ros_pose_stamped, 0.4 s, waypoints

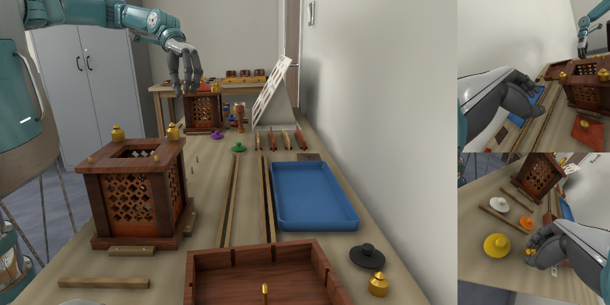R 430 -332 857, 1 0 -100, 26 97 0, 16, tips 16 31 124, 25 63 125, 6 63 125. L 423 214 1057, 2 -37 -93, -74 62 -26, 29, tips 15 -25 125, 24 -69 125, 6 -69 125. Base. Camera 590 -494 1153, -9 94 -34, 100 8 -5
right_pose: {position: {x: 0.4302, y: -0.3320, z: 0.8567}, orientation: {x: 0.129, y: 0.992, z: -0.002, w: 0.004}}
right_gripper: {position: 0.0164}
right_thumb: {thumb_x: 0.0155, thumb_y: 0.0312, thumb_z: 0.1241}
right_index: {index_x: 0.0245, index_y: 0.0626, index_z: 0.1251}
right_middle: {middle_x: 0.0056, middle_y: 0.0626, middle_z: 0.1251}
left_pose: {position: {x: 0.4230, y: 0.2143, z: 1.0568}, orientation: {x: 0.398, y: -0.898, z: 0.174, w: 0.066}}
left_gripper: {position: 0.0292}
left_thumb: {thumb_x: 0.0151, thumb_y: -0.0248, thumb_z: 0.1247}
left_index: {index_x: 0.0238, index_y: -0.0691, index_z: 0.1252}
left_middle: {middle_x: 0.0061, middle_y: -0.0689, middle_z: 0.1252}
base: {forward: 0.0000, left: 0.0000, turn_left: 0.000}

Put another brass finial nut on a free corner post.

right_pose: {position: {x: 0.4303, y: -0.3316, z: 0.8879}, orientation: {x: 0.129, y: 0.992, z: -0.002, w: 0.004}}
right_gripper: {position: 0.0015}
right_thumb: {thumb_x: 0.0166, thumb_y: 0.0480, thumb_z: 0.1185}
right_index: {index_x: 0.0228, index_y: 0.0534, index_z: 0.1224}
right_middle: {middle_x: 0.0054, middle_y: 0.0532, middle_z: 0.1214}
left_pose: {position: {x: 0.4227, y: 0.2142, z: 1.0566}, orientation: {x: 0.397, y: -0.899, z: 0.174, w: 0.066}}
left_thumb: {thumb_x: 0.0153, thumb_y: -0.0248, thumb_z: 0.1248}
left_middle: {middle_x: 0.0062, middle_y: -0.0682, middle_z: 0.1252}
base: {forward: -0.0001, left: 0.0002, turn_left: 0.000}
